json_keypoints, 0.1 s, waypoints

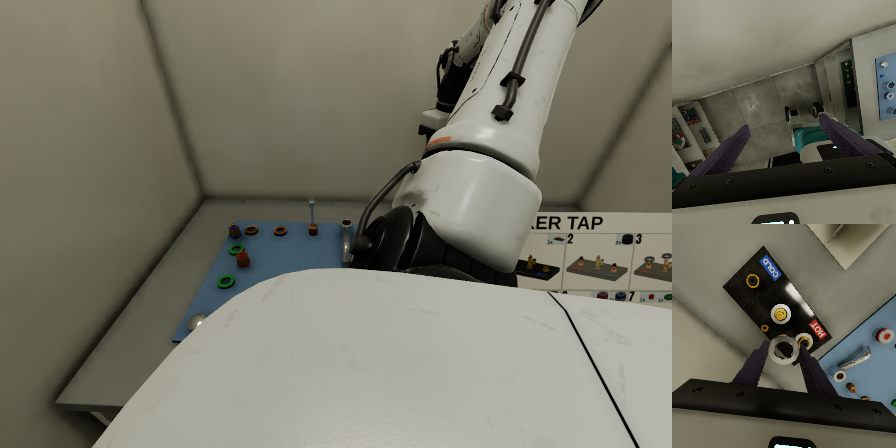R -35 -760 1047, 0 0 -100, 71 70 0, 55. L 316 198 1378, 0 0 -100, 0 -100 0, 128. Base. Head -79 37. Camera 86 -86 1389, 15 -79 -60, -98 -18 0
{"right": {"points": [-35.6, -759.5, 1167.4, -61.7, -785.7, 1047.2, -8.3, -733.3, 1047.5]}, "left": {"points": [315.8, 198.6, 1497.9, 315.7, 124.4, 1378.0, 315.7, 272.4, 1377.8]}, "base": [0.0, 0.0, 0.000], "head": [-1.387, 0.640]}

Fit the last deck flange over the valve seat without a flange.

{"right": {"points": [-111.2, -749.6, 1168.8, -138.7, -767.6, 1048.7, -83.3, -730.3, 1049.0]}, "left": {"points": [315.8, 198.7, 1497.8, 315.8, 124.5, 1377.9, 315.8, 272.5, 1377.7]}, "head": [-1.376, 0.640]}
